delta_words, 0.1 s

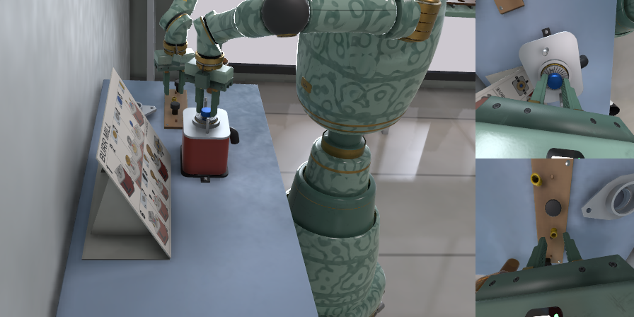R -120 839 1669, 0 100 0, -94 0 -35, 33. L -16 743 1384, 1 100 0, 92 0 -40, 28. Base. Camera 1677, 4 54 84, 100 -8 0

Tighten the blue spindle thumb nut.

R right 0 L right 1 cw 30 close 7 B500500500
